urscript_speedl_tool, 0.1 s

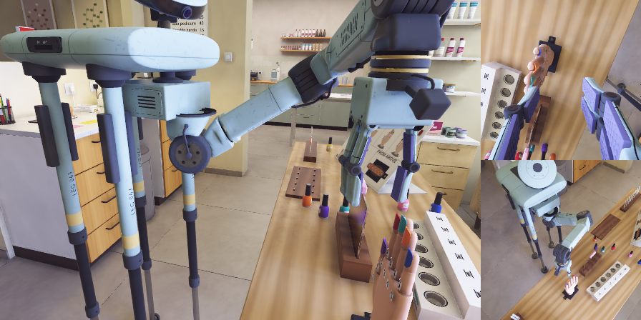R 191 162 353, 1 100 0, -100 1 0, 56. Base. Camera 451, 1 33 94, 100 -2 0

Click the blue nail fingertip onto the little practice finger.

speedl(in_tool([-0.041, 0.035, -0.012, 0.00, 0.00, 0.00]), a=5)
rq_move(127)
set_base([0.000, 0.000, 0.00])
